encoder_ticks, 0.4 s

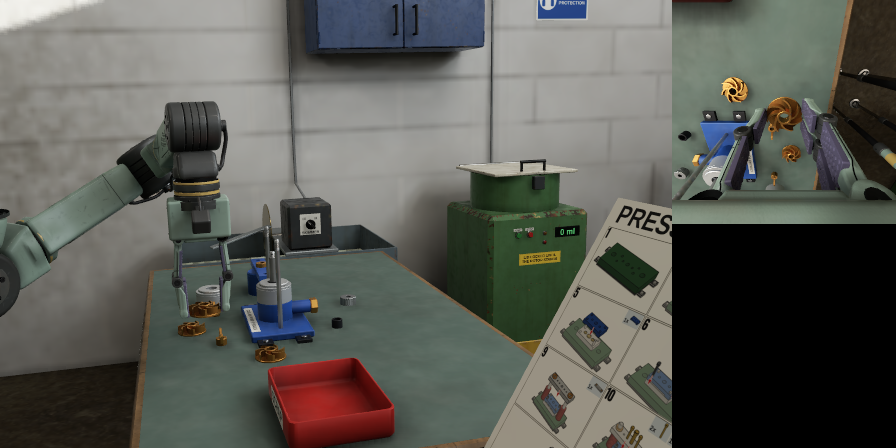R joints -40 112 67 114 60 100 6, 579 -156 94, 0 0 -100, -100 -4 0, 44. Torso joints 550. Base. Camera 582 -1113 370, 19 96 -18, 98 -20 -3
1592,3327,2807,3348,2726,3190,2120,44,550,0,0,2048

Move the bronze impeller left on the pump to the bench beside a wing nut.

1585,3276,2884,3418,2800,3123,2100,35,550,0,0,2048
